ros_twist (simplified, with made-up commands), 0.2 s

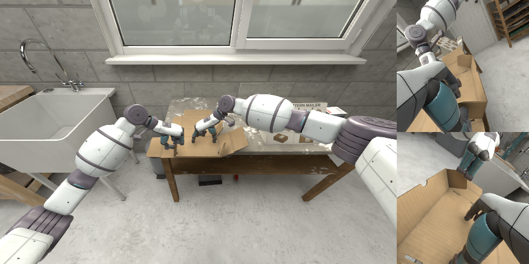R 769 -30 791, 0 0 -100, -1 100 0, 67, tips 21 -1 154, 21 118 155, 8 54 91. L 684 99 836, 3 -17 -99, -17 97 -17, 0, tips 24 -30 133, 30 -52 80, 7 -50 80. Base. Head 0 43. Camera 227 0 1361, 73 0 -68, 0 -100 0

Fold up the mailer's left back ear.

right_twist: {linear: {x: 0.000, y: 0.000, z: 0.000}, angular: {x: 0.00, y: 0.00, z: 0.00}}
right_gripper: {position: 0.070}
right_thumb: {thumb_x: 0.000, thumb_y: 0.000, thumb_z: 0.000}
right_index: {index_x: 0.000, index_y: 0.000, index_z: 0.000}
right_middle: {middle_x: 0.000, middle_y: 0.000, middle_z: 0.000}
left_twist: {linear: {x: -0.026, y: 0.072, z: -0.021}, angular: {x: 0.00, y: 0.00, z: 0.00}}
left_gripper: {position: 0.000}
left_thumb: {thumb_x: 0.000, thumb_y: 0.000, thumb_z: 0.000}
left_index: {index_x: 0.000, index_y: 0.000, index_z: 0.000}
left_middle: {middle_x: 0.000, middle_y: 0.000, middle_z: 0.000}
cmd_vel: {linear: {x: 0.000, y: 0.000}, angular: {z: 0.00}}
head: {pan: 0.00, tilt: 0.00}
